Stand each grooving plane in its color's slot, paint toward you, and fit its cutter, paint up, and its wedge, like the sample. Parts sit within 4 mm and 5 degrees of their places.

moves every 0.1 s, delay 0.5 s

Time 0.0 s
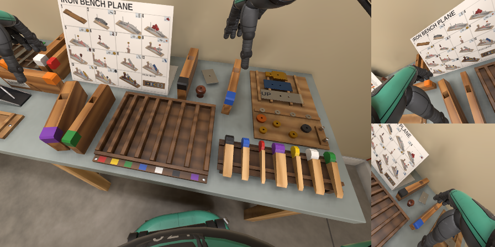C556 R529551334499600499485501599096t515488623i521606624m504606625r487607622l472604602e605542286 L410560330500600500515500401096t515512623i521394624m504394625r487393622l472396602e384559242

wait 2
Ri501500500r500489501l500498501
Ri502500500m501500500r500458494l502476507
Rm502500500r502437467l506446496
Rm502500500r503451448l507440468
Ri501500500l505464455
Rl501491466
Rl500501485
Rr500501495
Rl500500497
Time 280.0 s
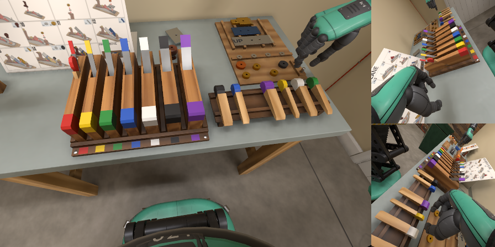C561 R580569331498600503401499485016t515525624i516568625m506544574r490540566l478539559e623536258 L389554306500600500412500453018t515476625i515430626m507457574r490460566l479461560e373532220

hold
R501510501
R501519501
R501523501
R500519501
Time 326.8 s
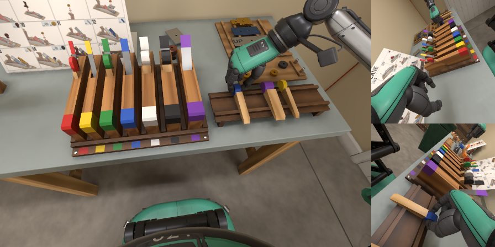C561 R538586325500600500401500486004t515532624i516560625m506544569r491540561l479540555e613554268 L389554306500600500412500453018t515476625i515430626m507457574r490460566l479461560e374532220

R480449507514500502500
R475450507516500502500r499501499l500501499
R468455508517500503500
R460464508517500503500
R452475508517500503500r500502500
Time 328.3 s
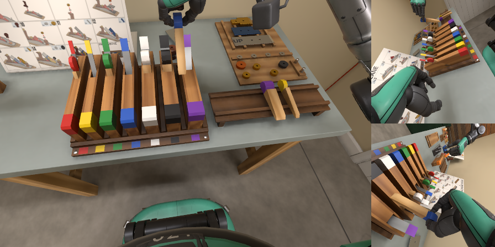C561 R494547335492582556401500486004t515533624i516560625m506545563r490543556l478542550e588550292 L389554306500600500412500453018t515476625i515430626m507457574r490460566l479461560e374532220

R492519501
hold
hold
R500501500
hold
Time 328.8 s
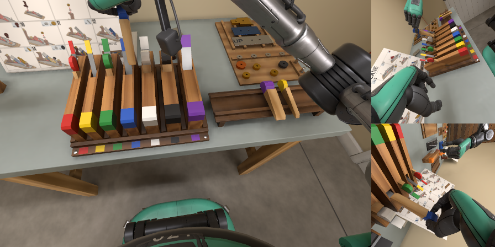C561 R466546338489566574401500486004t516533624i516560625m506545563r490543556l478542550e569550299 L389554306500600500412500453018t515476625i515430626m507457574r490460566l479461560e374532220

hold
hold
hold
R501500500
hold
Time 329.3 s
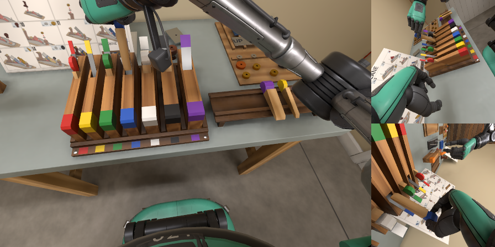C561 R464550338488564576401499486004t516533624i516560625m506545563r490543556l478542550e568553298 L389554306500600500412500453018t515476625i515430626m507457574r490460566l479461560e374532220

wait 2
R500503502
R499507505
R498509506
R497507504
R497505503
R497504503
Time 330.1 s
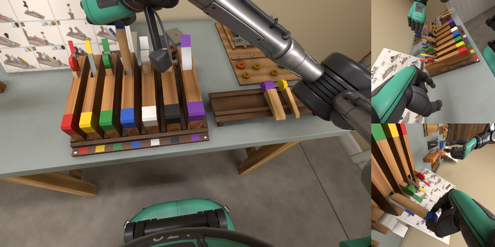C561 R464551339488564576401499486004t516533624i516560625m506545563r490543556l478542550e568553298 L389554306500600500412500453018t515476625i515430626m507457574r490460566l479461560e374532220

R498503502
R498503502
R497503502
R497503502
R499503500
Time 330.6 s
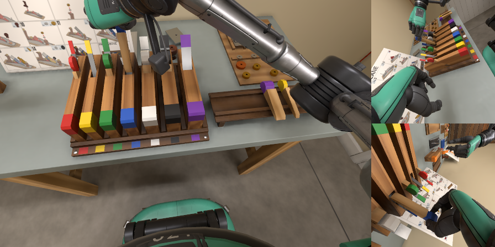C561 R463554341488564576401499486004t516533624i516560625m506545563r490543556l478542550e568555297 L389554306500600500412500453018t515476625i515430626m507457574r490460566l479461560e374532220

R501504498
R502505496
R502506495
R502507494e506501499
R502507494e506501499
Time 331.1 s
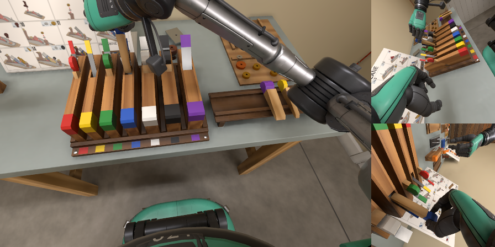C561 R462556342488564576401499486004t515533624i516560625m506545563r490543556l478542550e567555297 L389554306500600500412500453018t515476625i515430626m507457574r490460566l479461560e374532220

R502505496
hold
hold
hold
hold
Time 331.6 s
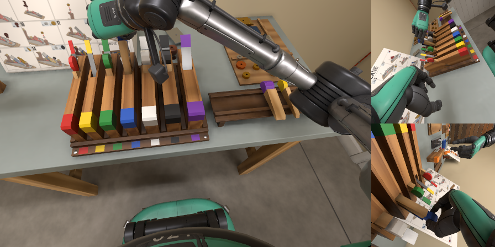C561 R462559340488564576401499486004t516533624i516560625m506545563r490543556l478542550e568556296 L389554306500600500412500453018t515476625i515430626m507457574r490460566l479461560e374532220

R500503497500499499500t502517494i503482493l500500501
R500507495t503525490i505474489
R500511491499499499500t503526489i505474488
R501513489t503526489i505473488
R502515487
R502516486500499500500
R502514488
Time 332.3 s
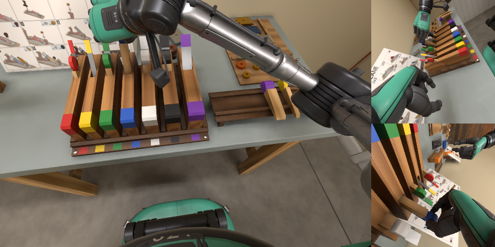C561 R463561339488564576401499485004t516533624i516560625m506545563r490543556l478542551e569557296 L389554306500600500412500453018t515476625i515430626m507457574r490460566l479461560e374532220

R502511490
R501509490
R501507491t504524490i505475488
R500504493
R500501495t504523491i505475489
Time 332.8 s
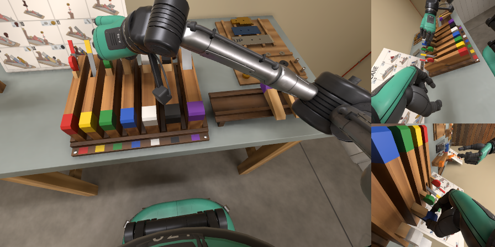C561 R463567334488565575401500484003t516534624i516560625m506545563r490544556l478542551e572561294 L389554306500600500412500453018t515476625i515430626m507457574r490460566l479461560e374532220

Rt504525490
Rt504526489i505474488
hold
R500500497
R500500498
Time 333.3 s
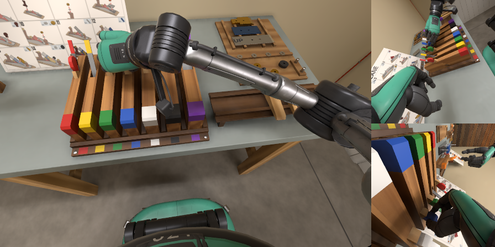C561 R464571331488565575401500484004t515533624i515560625m506545563r490544556l478542551e573563292 L389554306500600500412500453018t515476625i515430626m507457574r490460566l479461560e374532220

R499499500
R499499501
R499499501
R500499501
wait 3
Rt502519493i503480492
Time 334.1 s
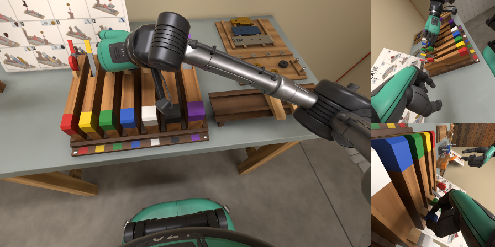C561 R464572331488565575401500484004t516534624i516560625m506545563r490544556l478542551e573563292 L389554306500600500412500453018t515476625i515430626m507457574r490460566l479461560e374532220

Rt501507498i501493498
Rt500499500i500501500
Rt500499500i500501500
Rt500499500i500501500
Rt500498500i500502500
Rt500495500i500505500m500500502r500499501l500499501
Rm500498504r500499502l500500503
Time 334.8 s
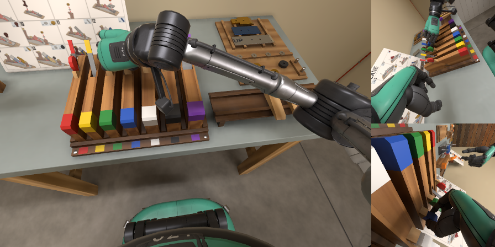C561 R464571332487565575401500484004t516533624i516560625m506545563r490544556l478542551e573563292 L389554306500600500412500453018t515476625i515430626m507457574r490460566l479461560e374532220

Rt499497500i499503500m500499507r500499503l500499504
Rm500500506r500498507
R500498499m500500505l501497504
R501492493m500500504r500500503l501498503
R502483488498500500500r500500502l501499503
R503471489492501499500
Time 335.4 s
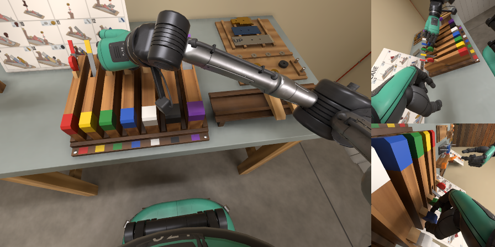C561 R464571332487565575401500484013t516527624i516566626m506544565r490543558l478541552e573563292 L389554306500600500412500453018t515476625i515430626m507457574r490460566l479461560e374532220

R506464494486501498500m500501501
R521469498483500497500r500499501
R538483500484500497500t500499500i500501500
R551495501486500498500l500500501
R555503501487500498500
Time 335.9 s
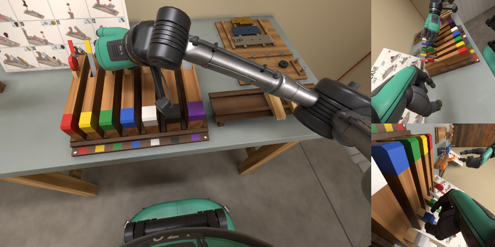C561 R464568329487566575401500484014t515526624i515567626m507543573r490541564l478539558e572562293 L389554306500600500412500453018t515476625i515430626m507457574r490460566l479461560e374532220

R556506501488500498500
R556507502488501498500t500499500i500501500
R556506502488501498500
R557506502488501498500t500499500
R557507502488500497500
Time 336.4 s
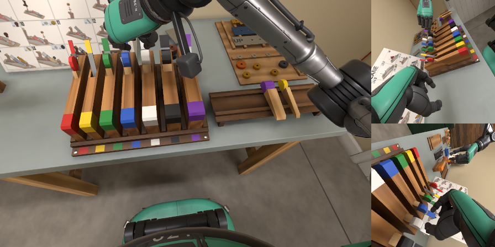C561 R477557327491582556401500484015t515526624i515568626m507544574r490540566l479539559e578555295 L389554306500600500412500453018t515476625i515430626m507457574r490460566l479461560e374532220

R557507502488500497500t500499500i500501500
R556507502488500498500
R556507502488501498500t500498501i500501500
R557507501488501498500i500501500
R557507501488501497500i500501500
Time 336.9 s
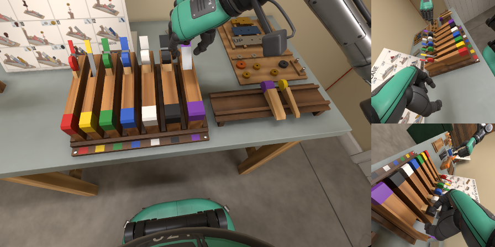C561 R505560327493592539401499484017t515525624i515569626m507544574r490540566l478539560e599553284 L389554306500600500412500453018t515476625i515430626m507457574r490460566l479461560e374532220

R557508502488500497500
R555509502488500497500i500501500
R551516502490500498500
R543523501491500498500
R526527500t500500499
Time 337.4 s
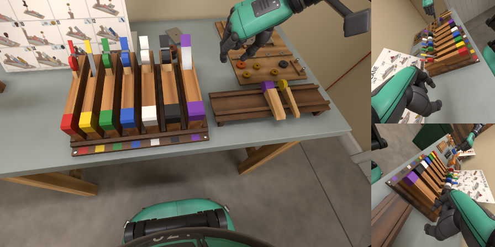C561 R533564328496598520401499485019t515522625i515570626m507544574r490540566l478539560e613549271 L389554306500600500412500453018t515476625i515430626m507457574r490460566l479461560e374532220

R510525500e503499494
R501516500
R500506500
hold
hold
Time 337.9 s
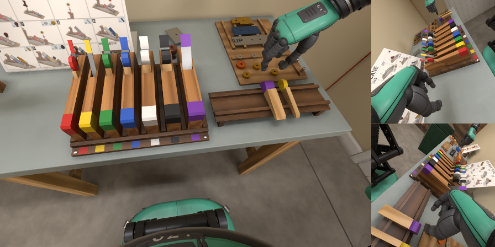C561 R559570328499600502401499484020t515522625i515571626m507544574r490540566l478539560e619544263 L389554306500600500412500453018t515476625i515430626m507457574r490460566l479461560e373532220

R501510500
R502519500
R502523500
R501519501
R500512500
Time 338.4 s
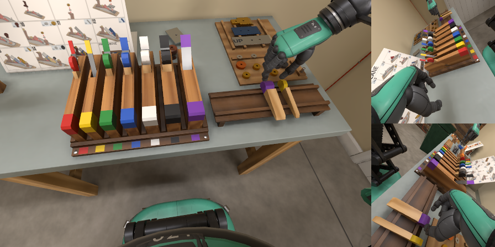C561 R561577328500600500401500485020t515522624i515571626m507544574r490540566l478539560e620544262 L389554306500600500412500453018t515476625i515430626m507457574r490460566l479461560e374532220

hold
hold
Rt500502500i499496499
Rt500504500i499494499
Rt500504500i500495500
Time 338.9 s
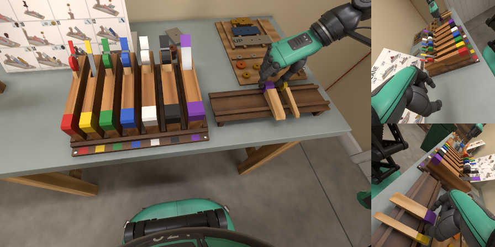C561 R562585328500600500401500485020t515522624i515571626m507544574r490540566l478539560e620546261 L389554306500600500412500453018t515476625i515430626m507457574r490460566l479461560e373532220

Rt500504500i500496500
Rt500503500i500496500
Rt500499500i500499500
Rt501506498i501493498m500500499r500501499l501501499
Rt501514497i502486496m500500497r500500497l501500497
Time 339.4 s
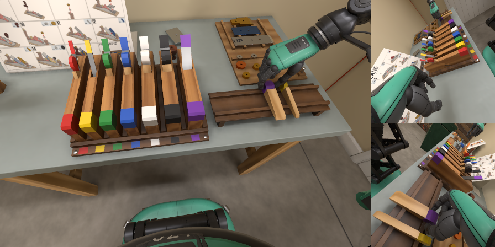C561 R562586328500600500401500485016t515525624i515567625m507544574r490540566l478539560e620546261 L389554306500600500412500453018t515476625i515430626m507457574r490460566l479461560e374532220

Rt502518495i503483494l501500497
Rm500500497r500500497l501500497
Rt501518495i503483495m500500497r500500497l501500497
Rm500500497r500500497
Rm500500497r500500497l500500498
hold
R500494500t502517495i502482494m500500497r500501497l500501498
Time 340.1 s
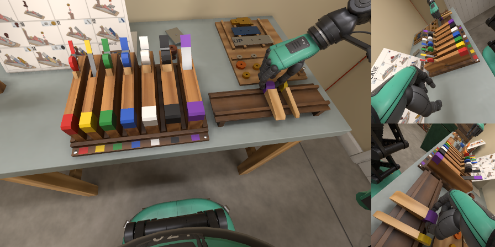C561 R562586328500600500401500485011t515528624i515564625m507544572r490540564l479539557e620546261 L389554306500600500412500453018t515476625i515430626m507457574r490460566l479461560e374532220

R500485500
R497472501503500500500m500500497
R492460504507501501500r499501499l500501499
R487451507512501502500
R483447508514500502500m500501499r500501499
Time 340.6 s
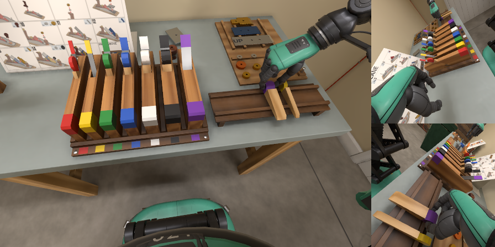C561 R562586328500600500401500485011t515528624i516564625m507544567r490540560l479539554e620546261 L389554306500600500412500453018t515476625i515430626m507457574r490460566l479461560e374532220

R478449508516500502500
R471454510518500503500r500501499l500501499e495496512
R462463510519500503500
R454474510519500503500
R448484510519500503500
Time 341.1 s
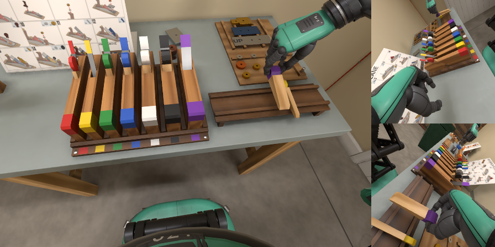C561 R559571330499600509401500485011t515528624i515564625m507544564r490541557l479541552e620543262 L389554306500600500412500453018t515476625i515430626m507457574r490460566l479461560e373532220

R446490510519499503500
R445493510519499503500
R444494510519500503500
R444496510518500503500
R445499509518500503500
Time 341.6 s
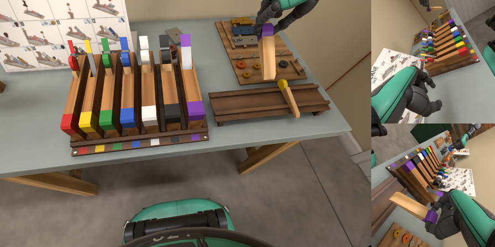C561 R543550336495592539401500486011t515528624i515564625m507545563r490542556l478542551e617543269 L389554306500600500412500453018t515476625i515430626m507457574r490460566l479461560e373532220

R456505507515500503500
R475515504509499502500
R492518501
R499512500
hold
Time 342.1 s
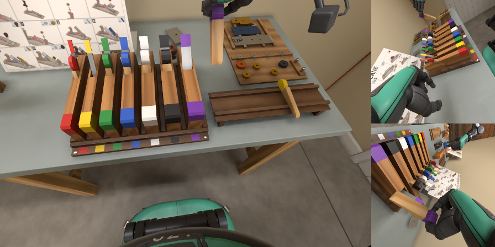C561 R515546342491575566401501485011t515528624i515564625m507545563r490542556l478542551e605549281 L389554306500600500412500453018t515476625i515430626m507457574r490460566l479461560e374532220

hold
hold
R501500500
R501501500
R501504503
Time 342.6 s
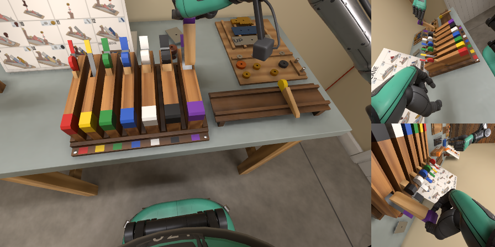C561 R503550344489565575401500485011t515528624i515564625m507545563r490542556l478542551e599554283 L389554306500600500412500453018t515476625i515430626m507457574r490460566l479461560e373532220

R500507505
R499508506
R498507505
R498505503
R498504502
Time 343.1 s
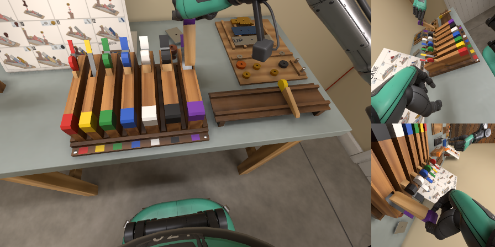C561 R503550345488565575401500485011t515528624i515564625m507545563r490542556l478542551e599555283 L389554306500600500412500453018t515476625i515430626m507457574r490460566l479461560e374532220

R498503502
R497503503
R497503503
R498503502
R499504500
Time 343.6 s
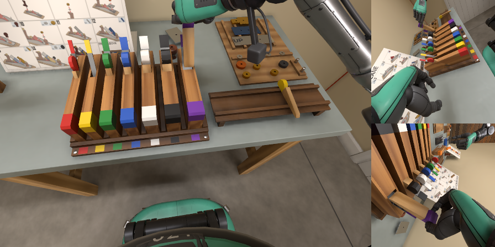C561 R502554347488565575401500485011t515528624i515564625m507545563r490542556l478542551e599556283 L389554306500600500412500453018t515476625i515430626m507457574r490460566l479461560e374532220

R500505498
R501505496
R502506494
R502507493
R502507494
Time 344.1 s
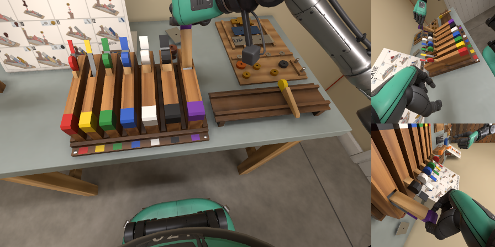C561 R501556348488565575401500485011t515528624i515564625m507545563r490542556l478542551e597557283 L389554306500600500412500453018t515476625i515430626m507457574r490460566l479461560e374532220

R502504496
hold
hold
hold
R500503498t502525491i504476490r500501500
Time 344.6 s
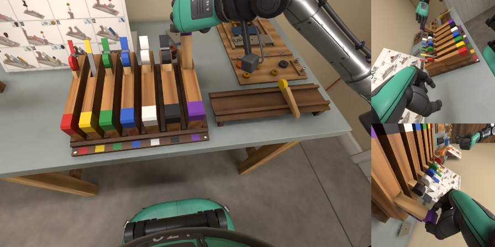C561 R501559346488565575401500485011t515528624i515564625m507545563r490542556l478542551e599558281 L389554306500600500412500453018t515476625i515430626m507457574r490460566l479461560e374532220

R501507495500500499500t503527490i505474489
R501512491499499499500t503528490i505473489
R502514489
R502516486
R502516486
R502514488t502526491i504474490
